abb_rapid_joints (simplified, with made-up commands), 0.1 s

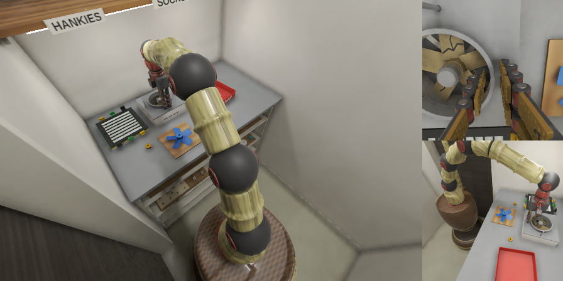R joints 11 30 18 63 0 69 -102, 730 -135 888, 0 0 -100, -100 -1 0, 20. Torso joints 29. Base. Camera 35 142 1512, 45 -39 -80, -65 -76 0
MoveAbsJ [11.0,29.7,17.8,63.0,0.2,69.0,-101.8], v10, fine, tool0;
g_MoveTo 20.0;
Set_torso [29.4];
Set_base [0.0,0.0,0.0];

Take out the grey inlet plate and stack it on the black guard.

MoveAbsJ [11.1,29.6,17.8,63.0,0.2,69.0,-101.8], v10, fine, tool0;
g_MoveTo 0.0;
Set_base [-0.1,0.0,0.0];
